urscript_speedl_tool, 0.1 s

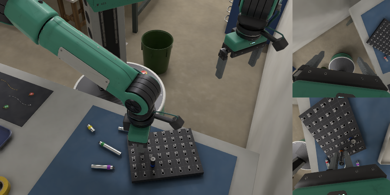R -4 674 421, 0 100 0, -16 0 -99, 20. L 270 550 605, 0 100 0, -90 0 -44, 110. Camera 729, 1 75 66, 100 -1 0

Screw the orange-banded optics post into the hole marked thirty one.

speedl(in_tool([0.000, 0.000, 0.000, 0.01, 0.00, -1.98]), a=5) # right
rq_move(209) # right
speedl(in_tool([0.000, 0.000, 0.000, 0.00, 0.00, 0.00]), a=5) # left
rq_move(0) # left
